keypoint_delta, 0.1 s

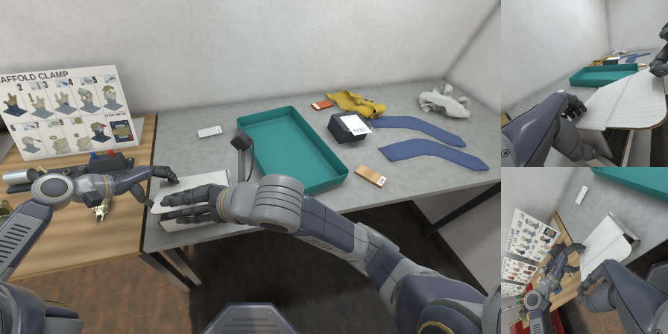R -162 370 215, -98 14 -10, 4 75 66, 16, tips 15 40 124, 21 51 126, 4 89 125, -13 51 122, -28 53 109. L -242 511 327, 52 85 0, -43 26 -86, 66, tips 15 -6 124, 21 -87 125, 4 -88 125, -13 -88 122, -27 -89 109. Base. Head 0 50. Camera 613, 0 77 64, 100 0 0

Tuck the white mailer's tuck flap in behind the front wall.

R456504493500506508499492496t501505498i500497498m500497500r500506500l500508500 L500502500506497511493505486t499498500i500500500m501509500r500500500l500498500 B500500500
